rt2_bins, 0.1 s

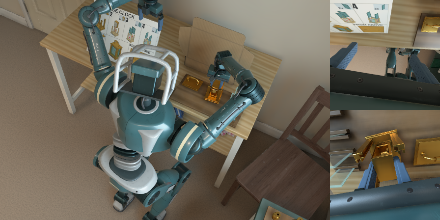R 487 -89 102, -1 0 -100, -31 95 0, 36. L 416 298 347, 0 0 -100, 0 -100 0, 110. Base. Camera -536 -485 1401, 46 32 -83, 62 -79 4

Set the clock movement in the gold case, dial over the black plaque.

0 128 128 128 128 128 128 149 128 128 128 128 128 128 0 128 128 128
